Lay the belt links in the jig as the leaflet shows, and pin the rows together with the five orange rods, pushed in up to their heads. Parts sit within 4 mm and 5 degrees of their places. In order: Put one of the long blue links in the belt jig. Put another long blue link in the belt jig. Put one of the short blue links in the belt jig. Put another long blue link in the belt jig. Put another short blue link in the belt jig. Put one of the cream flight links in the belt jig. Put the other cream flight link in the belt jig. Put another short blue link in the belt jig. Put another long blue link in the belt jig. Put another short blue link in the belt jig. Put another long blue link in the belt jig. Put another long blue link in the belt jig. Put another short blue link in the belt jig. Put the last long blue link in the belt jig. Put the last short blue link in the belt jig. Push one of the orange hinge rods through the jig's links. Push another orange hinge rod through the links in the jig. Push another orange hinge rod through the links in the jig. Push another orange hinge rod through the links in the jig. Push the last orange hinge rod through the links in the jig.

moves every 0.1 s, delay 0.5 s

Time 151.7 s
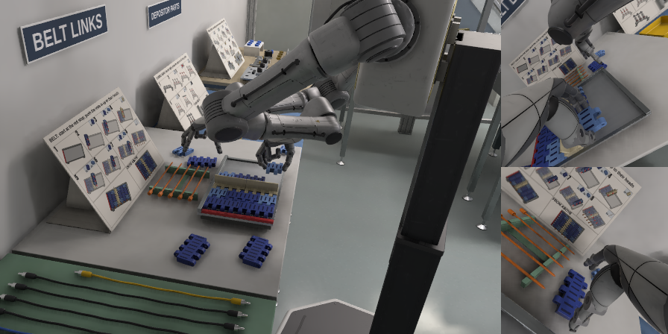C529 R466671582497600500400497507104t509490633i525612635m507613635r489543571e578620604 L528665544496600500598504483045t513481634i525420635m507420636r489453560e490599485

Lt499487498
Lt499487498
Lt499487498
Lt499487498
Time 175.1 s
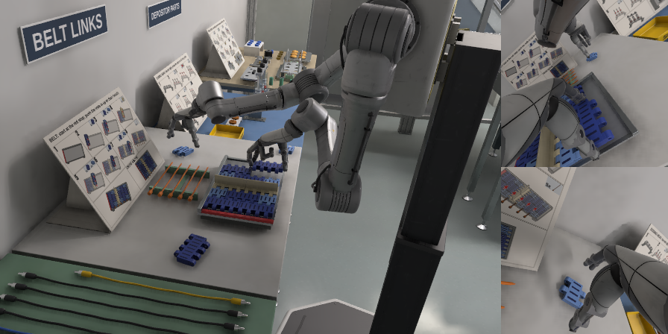C529 R447672600496600502418496557104t509490633i526612635m507613635r489543571e558613593 L524668556496600500598503482096t509506634i526393636m507394636r489453560e560636466

Rt501504501i500499500m500499500 Lt500487502
Rt501508501i500496500m500496500 L500500498502500501500t500487502
R501498499t502511501i500493500m500492500 L499502496505499501500t500487502m501504500
Rt502511500i500491500m500490500 L498503495505499501500t500487502
Rt502510500i500490500m500489500 L498503495t500487502
Rt502510500i500489500m500489500 L499502494t500487502
R501499499500499500500t501506500i500489500m500489500 L499501492t500487502m500504500
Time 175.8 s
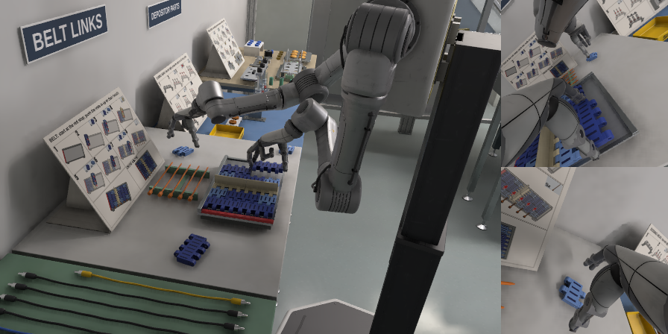C529 R447672600496600502418496557104t509491633i526611635m507612635r489543571e558613593 L524669556496600501598504482096t509505634i525393636m507393636r489453560e560636465

Rt501506500i500494500m500495500 L499500491t500487502
Ri500495500m500495500 L499500490t500487502
Rt500503500i500498500m500499500 L499499491t500487502
Rt500500501i500499500 L500499492t500487502
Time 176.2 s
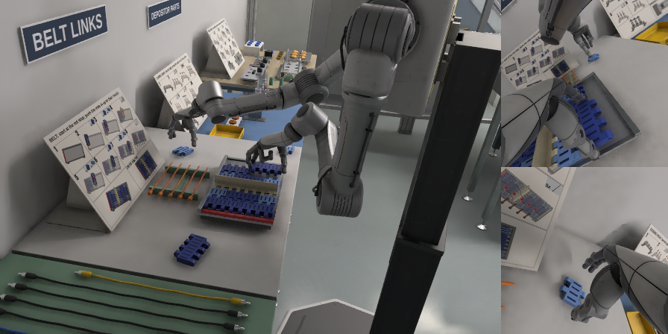C529 R447671600496600502418496557082t511504634i526601635m507602635r489543571e558613593 L523670555495600506598506483096t509505634i525393636m507394636r489453560e561637462

Rt500500501i500499500m500499500 L501501495500500502500t500487502i500501500
Rt500505500i500497500m500497500r500500499 L502502498501500506500t500487502
Rt500501499i500499500m500498500r499500500 L502502500501500507500t500487502
Rt500503499i500498500m500498499r500500499 L503502499501500507500t500487502
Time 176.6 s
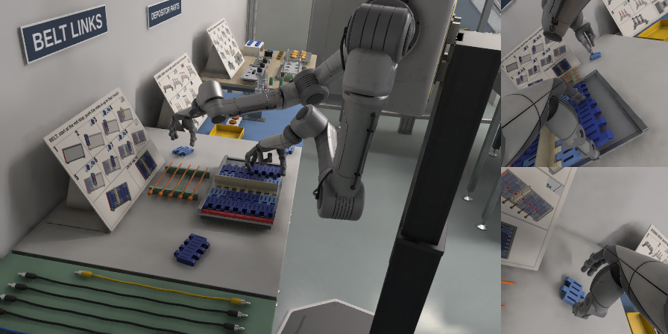C529 R447671600496600502418496556063t512512634i526591635m506592635r489543571e558613593 L522670551495600506598506483096t509505634i525393636m507394636r489453560e561637457

Rt500498500i500501500m501500500r500500501 L502501499t500487502
L501501499501501502500t500487502
Rm500501500 Lt500487502
Rt500499500 Lt500487502
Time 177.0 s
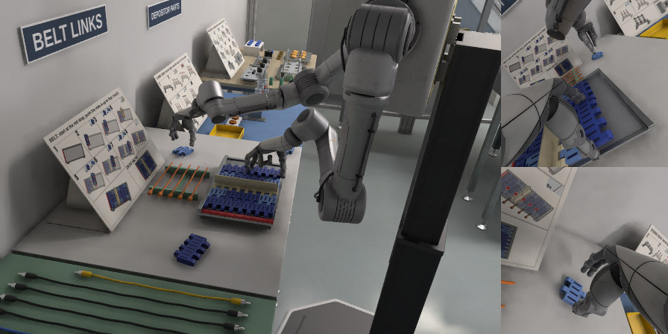C529 R447671600496600502418496556059t513514634i526588635m506589635r489543571e558613593 L522671550490599506598511483096t509505634i525393636m507394636r489453560e561637455

Lt500489502i500499500m500503501
Lt500495501i500501500m500501500
Lt500501500i500500501m500500499
Lm500500499
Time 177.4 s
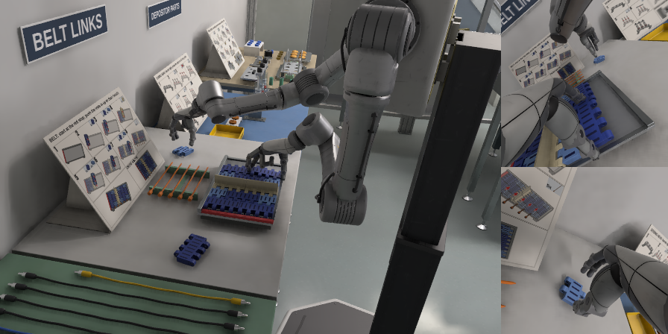C529 R447671600496600502418496556059t512513634i526588635m507589635r489543571e558613593 L522672550485599507597516482096t509505634i525393636m507394636r489453560e561637454

Lt500501500m500499500
Lt500501500
Lt500501500m500498501
R501499500
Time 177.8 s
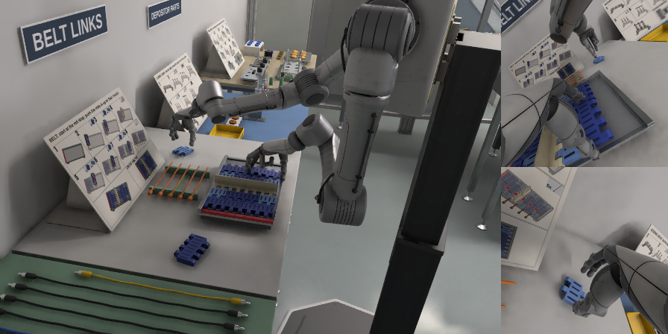C529 R447671600496600502418496556061t512513634i526589635m507589635r489543572e558613593 L523672550485599508597516482097t509505634i526392636m507393636r489453560e561637454

Lm500499500
R501505500 L501493499
R500511500501501500500 L501485499e497500504
R501516499 L500476499500499500500t500501500i500496499m500497500r500502504e497500507
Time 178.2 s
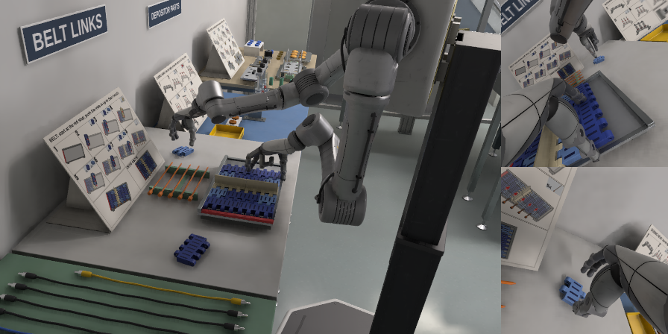C529 R447671600496600502418496556061t512513634i526589635m507589635r489543572e558613593 L522672550485599508597516482098t509508634i525395637m507391635r489453560e561637454

R501516499 L500469499500498500500t500502500i500495499r500503507e499500509
R501514500 L496470493500497500500i500494498r500502508
R501511500 L491477484499495500500r500501506
R501506499 L484487469499489499500r500500504
L477496457499482498500r500500503e505500487
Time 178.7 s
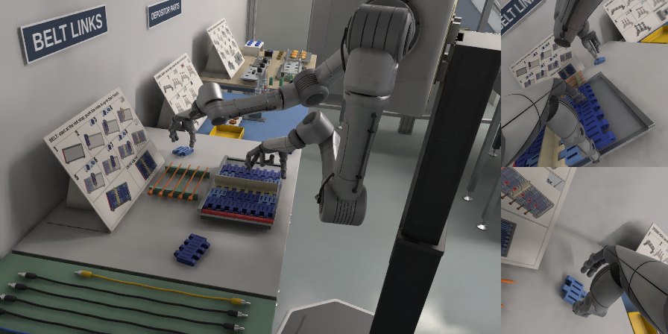C529 R447674601497600503418496557061t512513634i526589635m507589635r489543572e557613592 L523669549485599508597516482099t509508634i525395637m507390636r489453560e561637454

L471502448499476498500r500500502e506500486
L468505443499472498500e507499489
L467507441499470497500e508499492
L467507441499470497500e505500495
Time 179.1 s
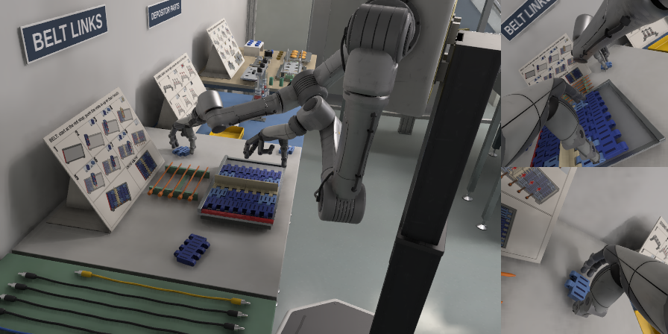C529 R447680601497600503418496557061t512513634i526589635m507589635r489543572e556613589 L520658546485599507598516487104t509510633i525392636m507388636r489456568e561637456

L467507440499470497500e501500497
L467506440499470498500e497500499
L467506440499469498500e494500501
L467507439500469498500e490500503
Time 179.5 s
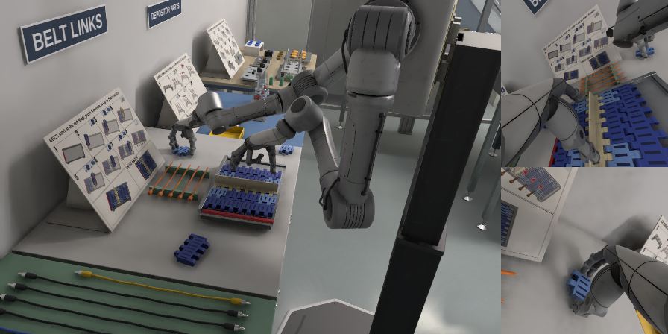C529 R447681600497600503418495557061t512513634i526589635m507589635r489543572e556613589 L509658526488599502598512518104t509510633i525392636m507388636r489456571e564637449

L467507439500470498500e486500503
L467507441500472498500e482500502
L470509447500478499500e481500498
L475512454500486500500e485499491
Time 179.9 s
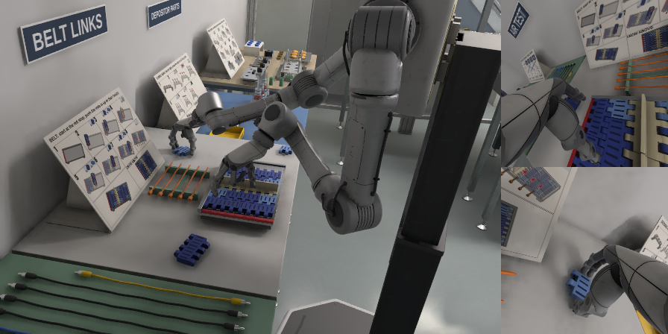C529 R447681600497600503418495557061t512513634i526589635m507589635r489543572e556613589 L494661501493600498582507557104t509510633i525392636m507388636r489456571e566637447

L483515467499493500500
L491516480499497500500
L497512492
hold
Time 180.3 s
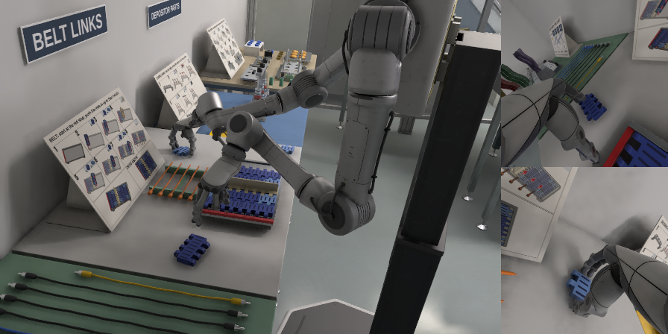C529 R447681600497600503418495557061t512513634i526589635m507589635r489543572e556613589 L480664477498600498551503586104t509510633i525392636m507388636r489456571e561637448

L501500500500500501500
hold
hold
Rt500503500i500497500m500498500
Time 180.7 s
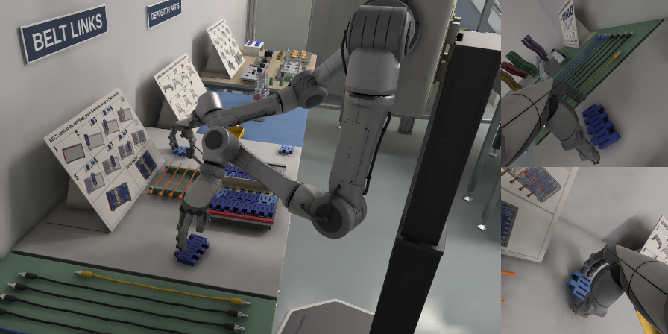C529 R446681600497600503418495557061t512513634i526589635m507589635r489543572e556613589 L472671462500600498539502592104t509510633i525392636m507388636r489456571e557636444

Rt501505500i500495500m500495500
Ri500495500
Rt501504500i500495500m500496500
Rt501504500i500495500m500496500
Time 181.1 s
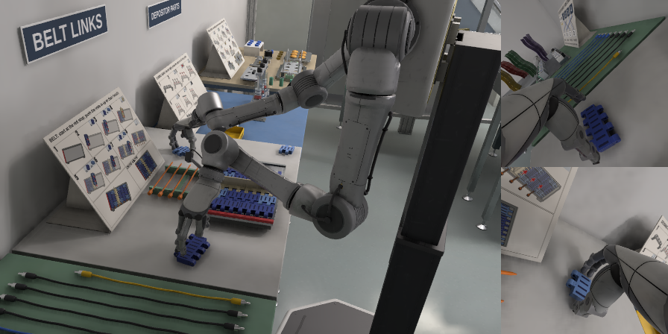C529 R447681600497600503418495557061t512513634i526589635m507589635r489543572e556613589 L472672462499600498539502592104t509510633i525392636m507388636r489456571e558636444

Ri500495500m500496500
Rt500499500i499500500m500496500
Ri500501500m500496500
Rt500503500i500498500m500499500
Rt501510499i500495500m500499500r500500498 Li501496499
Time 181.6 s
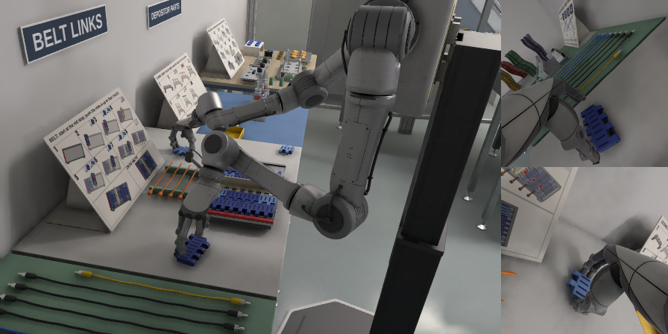C529 R447681600497600503418495557050t513518634i526583635m507584635r489543572e556613589 L472672462499600498539502592104t509510633i525392636m507388636r489456571e558636444

R501500500t501514498i499493499m500497499r500500497
Rt501513498r500500497
Rt501513498i499493499m500494499r500500497
Rt501512498r500500497
Rt501512498r500500497
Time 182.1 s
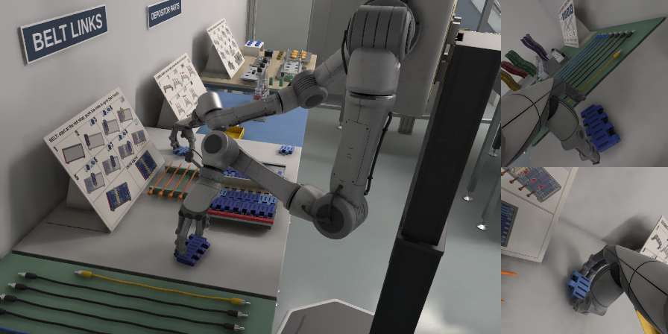C529 R447681600497600503418495557048t513517634i526581635m507581635r489543572e556613589 L472672462499600498539502592104t509510633i525391636m507388636r489456571e558636444

Rt501512499r500500497
Rt501512499r500501497
Rt501512499r500501497
R502496500t501512498i500493499r500501497
R502489500t501512498
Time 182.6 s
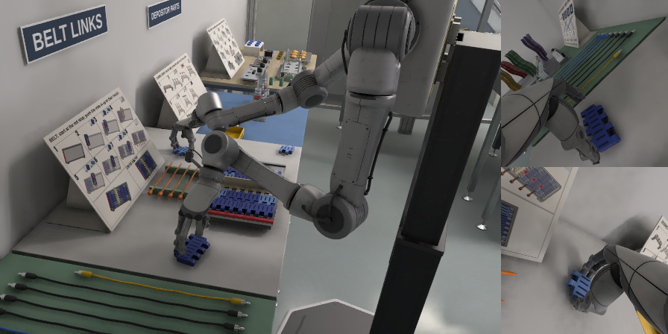C529 R446681600497600503418495557045t513519634i525580636m507581635r489543567e556613589 L472672462499600498539502592104t509510633i526388635m507388636r489456571e558636444

R502482500t501512498r500501498
R503480499t500512498
R509482496t500512498r500502499
R519486492500498500500t501512498
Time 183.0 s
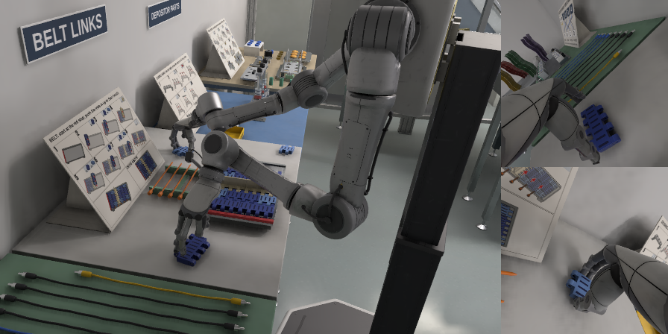C529 R446681600497600503418495557045t513519634i525580636m507581635r489544563e556613589 L472672462499600498539502592104t509510633i526388635m507388636r489456571e558636444

R531488486500494500500t501512498e529514514
R543489479500489500500t501512498e540517518
R552489475500485500500t501512498e548517520
R557489472499483499500t501512498e550514520
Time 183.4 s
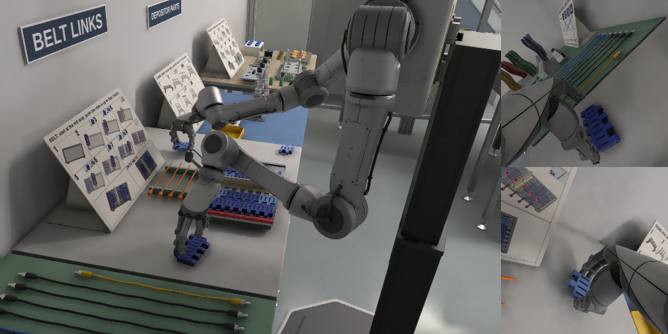C529 R447675600496600503418495557045t513519634i526580636m507581635r489545561e558613591 L472672462499600498539502592104t509510633i526388635m507388636r489456571e558636444

R559489471499483499500t501512498e549510519
R556489472500483499500t501512498e546506518
R551491475500485499500t501512498e540503515
R542494479499490499500t501512498e532502509
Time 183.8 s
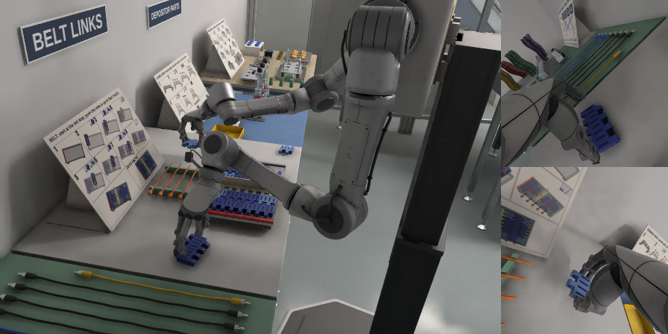C529 R458670594496600503414494550045t513519634i526580636m507581635r489547560e570619597 L472672462499600498539502592104t509510633i526388635m507388636r489456571e558636444

R531499484499495499500t501512498e523503503
R519505489t501512498
R509510493t501512498
R503512495t501512498
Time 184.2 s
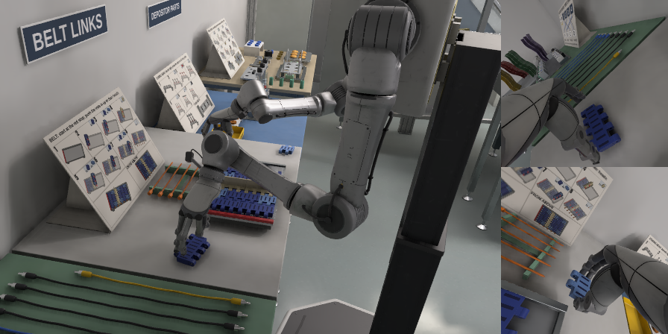C529 R482665583494600503404494528045t513519634i526580636m507581635r489547560e592624604 L472672462499600498539502592104t509510633i526388635m507388636r489456571e558636444

R501511496t501512498
Rt501512498
R501500499500499500500t501512498m500494498
Rt501512498
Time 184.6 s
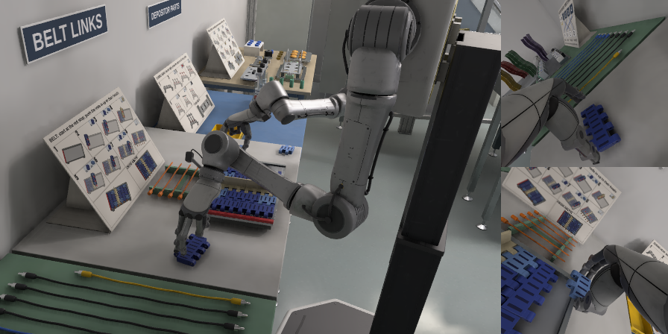C529 R495665576495600502402494519045t513519634i526580636m507581635r489547560e603626605 L472672462499600498539502592104t509510633i526388635m507388636r489456571e558636444

Rt501512498
Rt501513499
Rt501513499
Rt501513498
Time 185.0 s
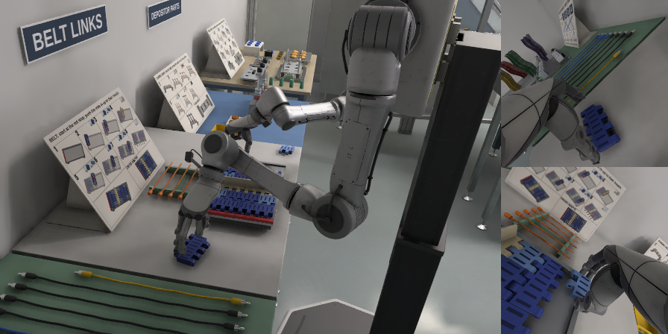C529 R496669574495600501402495519045t513519634i526580636m507581635r489547560e604627604 L472672462499600498539502592104t509510633i526388635m507388636r489456571e558636444

Rt501513498
R501500499500501500500 L500501500
R499501499499502500500 L500508500
R498502498499502499500 L500513500
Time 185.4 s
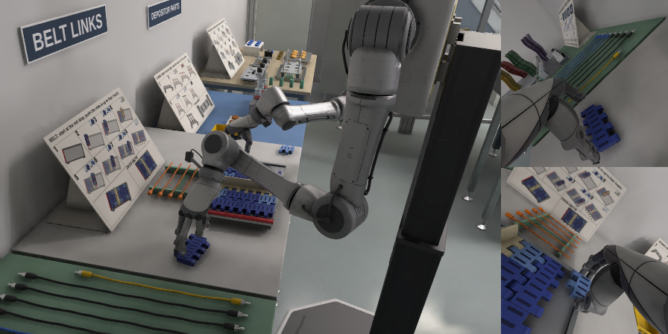C529 R496669574495600501402495518045t513519634i526580636m507580635r489547560e604627604 L472672462499600498539502592104t509510633i526388635m507388636r489456571e558636444

R498502497 L500516499
R499502495 L500516500500500501500
R499501493 L501513500
R499500491 L502508500
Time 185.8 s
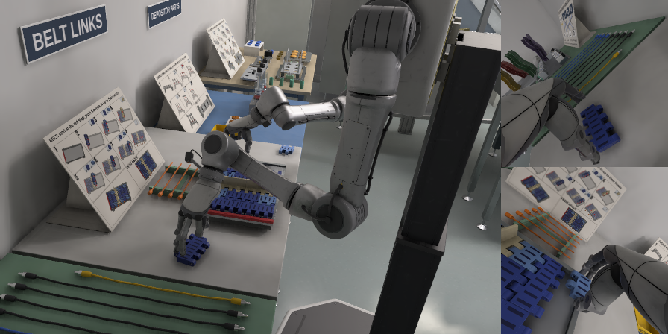C529 R496669574495600501402495519045t513519634i526580636m507580635r489547560e604627604 L472672462499600498539502592104t509510633i526388635m507388636r489456571e557636444

R499499491 L502504499
R500499491 L501501500500500500500
R500499492 L501499500
R500500494500500502500
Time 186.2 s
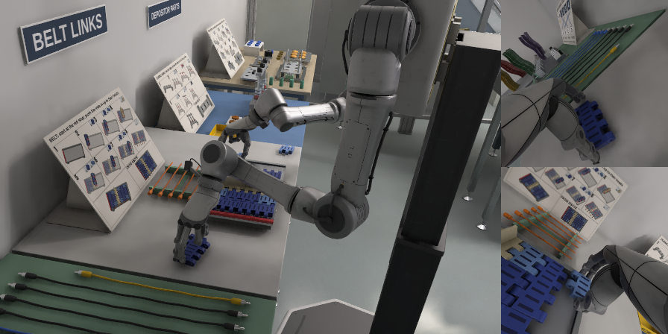C529 R494670572496600500402496521045t513519634i526580636m507580635r489547560e602627602 L471679462499600498539503592104t509510633i526388635m507388636r489456571e558636444

R502501497501500507500
R504502499502500511500
R504502499502500512500
R504502500501500510500
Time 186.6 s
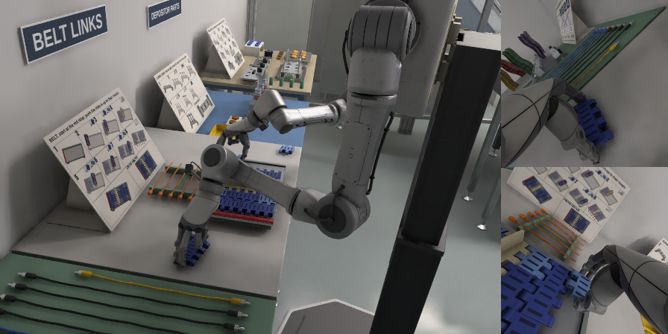C529 R494670568496600501402496521045t513519634i526580636m507580635r489547560e601629599 L471681462499600497539503592104t509510633i526388635m507388636r489456571e559636445

R502501500
R501500500500500502500
hold
hold
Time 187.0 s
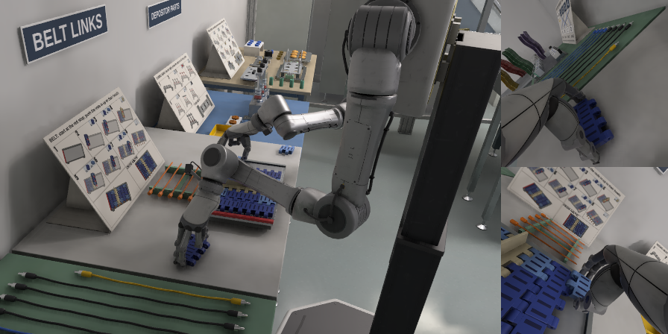C529 R494671568486599503403486520045t513519634i526580636m507580635r489547560e605630597 L471681462499600498539503592104t509510633i526388635m507388636r489456571e559636445

Rt501508499i499496499m500497499 Lt501494501i500502501m499503500
Rt500501500i500499500m500499500 Lt501492501i500505501m499505500
Rt500499500i500501500m500501500
Lt500499500m500504500
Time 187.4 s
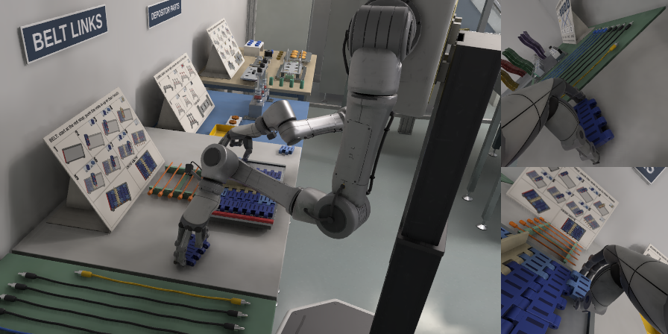C529 R494671568479598503404479520045t513519634i526580636m507580635r489547560e610631596 L471681462499600498539503592104t509510633i526388635m507388636r489456571e559636445

Rt500499500i500501500m500501500 Lt500497501i499500500m501500500
Ri500501500m500501500 Lt500492502i499502501m500502500r500500499
Rt499496500i500504500m500504500 Lt501486502i499504501m500503500r500500497
Rt499494500i500508500m500507500r500498504 Lt500487501i500506501m500505500
Rt499496500r500497507 Lt500488501m500506500r500500497
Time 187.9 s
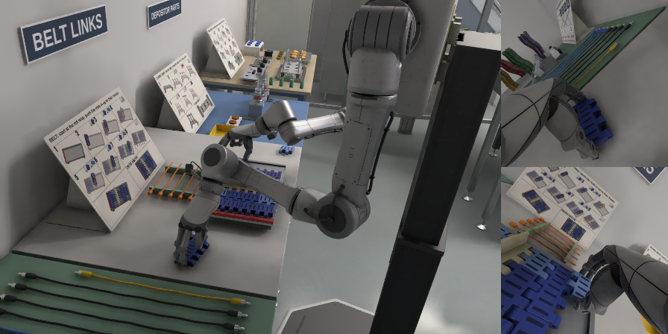C529 R494671568479598503404479520047t513517634i526580636m507581635r489547560e610631596 L471681462499600498539503592097t510505633i526391636m506391636r489456571e559636445

Rr500497507 Lt500489501i500507502r500500497
Rr500499506 Lt500489502r500500497
Rr500500504 Lt500489502r500500497
Rr500500503 Lt500489501r500499497
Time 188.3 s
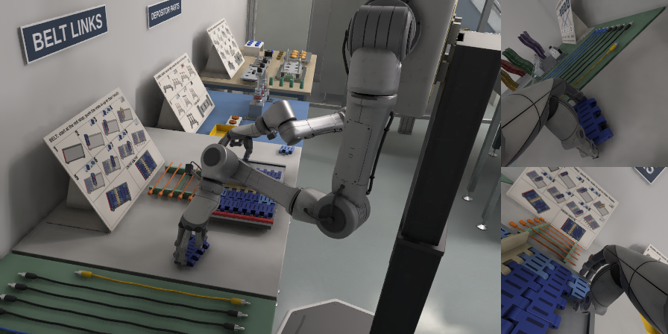C529 R494671568479598503404479520051t513516634i526582636m507583635r489547560e610631596 L471681462499600498539503592096t510503634i525390636m507391636r489456570e559636445

Lt500489501r500499497
Lt500489501r500499497
Lt500489501
Lt500489501i500506501r500499498
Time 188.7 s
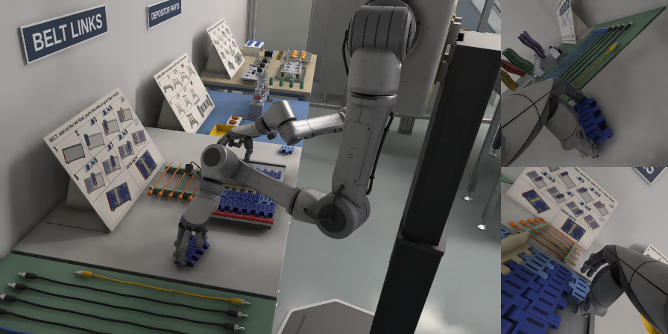C529 R494671568479598503404479520061t512512634i526589636m507589635r489543568e610631596 L471681462499600498539503592095t510503634i526391636m507391635r489456566e559636445

Lt500489501
Lt500489501r500498499
Lt500489501
Lt500489501
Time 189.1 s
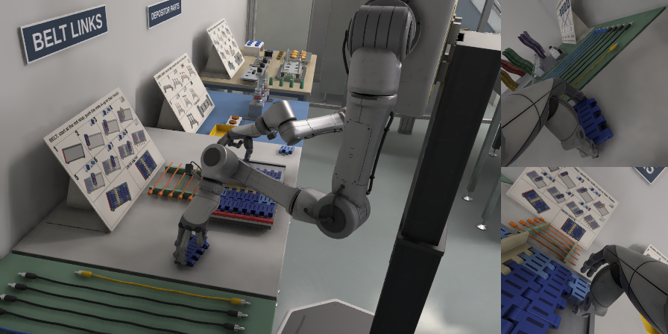C529 R494671568479598503404479520061t512512634i526589636m507589635r489543571e610631596 L471681462499600498539503592095t510503634i526391636m507391635r489455562e559636445

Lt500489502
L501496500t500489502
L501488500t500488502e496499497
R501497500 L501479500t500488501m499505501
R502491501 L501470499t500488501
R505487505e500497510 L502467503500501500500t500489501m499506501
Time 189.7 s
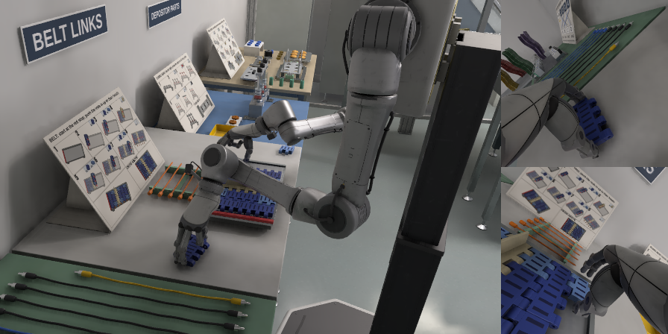C529 R494671568479598503404479520061t512512634i526589636m507589635r489543571e610631596 L471681462499600498539503592095t510503634i526391636m507392635r489453560e559636445

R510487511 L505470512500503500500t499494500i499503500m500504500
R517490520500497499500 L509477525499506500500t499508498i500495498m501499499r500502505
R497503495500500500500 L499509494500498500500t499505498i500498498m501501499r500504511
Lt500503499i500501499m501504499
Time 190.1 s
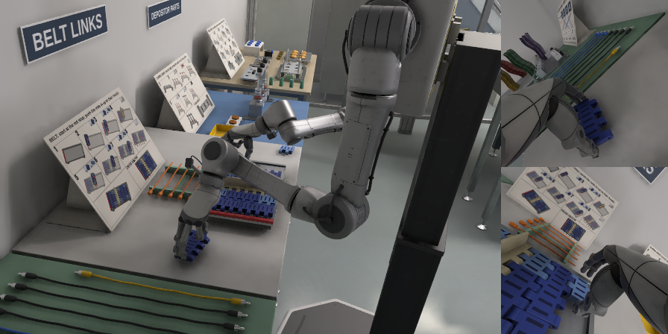C529 R494671568479598503404479520061t512512634i526589636m507589635r489543571e610631596 L471675462499600498539503592089t510499635i526394636m507393636r489453560e558636444

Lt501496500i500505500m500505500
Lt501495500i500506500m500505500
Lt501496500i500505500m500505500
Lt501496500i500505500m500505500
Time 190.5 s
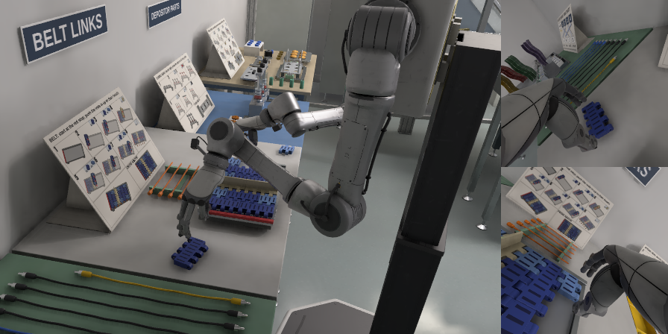C529 R498666573480598503404479518061t512512634i526589636m507589635r489543571e613629602 L473664468498600497543503590082t511495635i526395636m507397636r489454563e557637446

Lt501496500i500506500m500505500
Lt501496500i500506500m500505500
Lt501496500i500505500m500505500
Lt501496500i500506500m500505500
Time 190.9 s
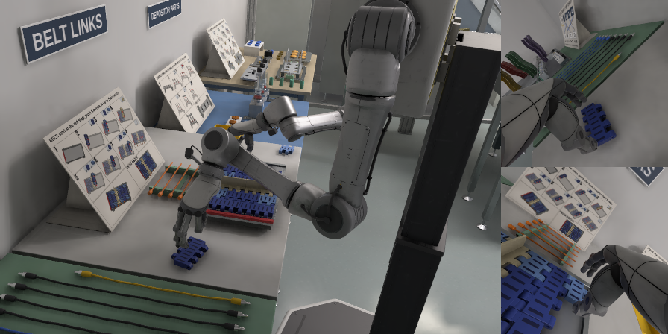C529 R495668568479598503404479520061t512512634i526589636m507589635r489543571e610630597 L471669462499600498539502592075t511493634i526400635m507402635r489457571e557637445

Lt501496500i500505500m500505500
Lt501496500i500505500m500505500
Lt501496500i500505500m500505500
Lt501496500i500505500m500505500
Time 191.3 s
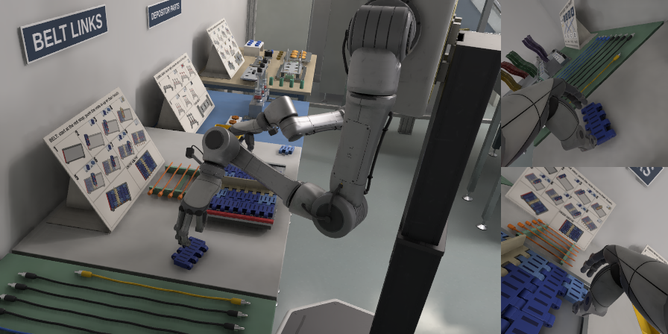C529 R495668569479598503404479520061t512512634i526589636m507589635r489543571e610630597 L472669462499600498539503592064t512488634i525407635m507409635r489457571e558637445

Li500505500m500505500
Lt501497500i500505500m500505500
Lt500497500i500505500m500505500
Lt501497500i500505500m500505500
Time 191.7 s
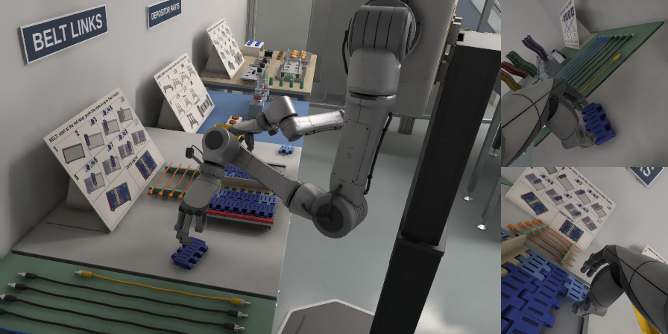C529 R495668569479598503404479520061t512512634i526589636m507589635r489543571e610630597 L472669462499600498539503592052t513483634i525414635m507416635r489457571e558637445

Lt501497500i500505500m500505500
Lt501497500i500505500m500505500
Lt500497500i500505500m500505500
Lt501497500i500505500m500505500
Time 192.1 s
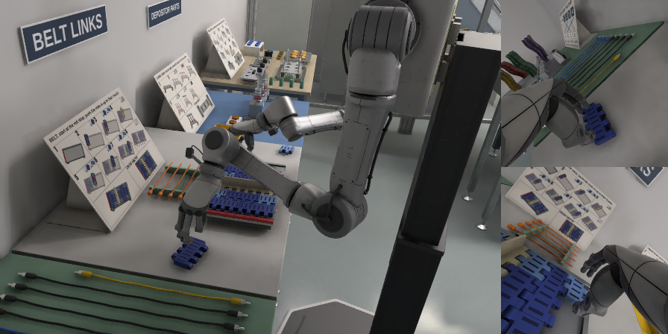C529 R495668569479598503404479520061t512512634i526589636m507589635r489543571e610630597 L472669462499600498539503592042t514479634i525421635m507422635r489457571e558637445

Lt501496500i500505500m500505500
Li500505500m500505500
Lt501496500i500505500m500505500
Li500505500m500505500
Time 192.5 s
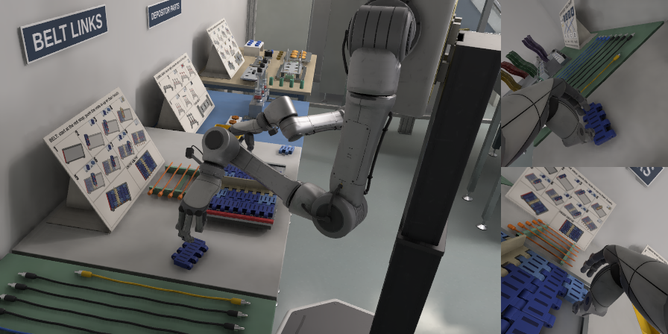C529 R495668569479598503404479520061t512512634i526589636m507589635r489543571e610630597 L472669462499600498539503592032t514476634i525427635m507428635r489457571e558637445

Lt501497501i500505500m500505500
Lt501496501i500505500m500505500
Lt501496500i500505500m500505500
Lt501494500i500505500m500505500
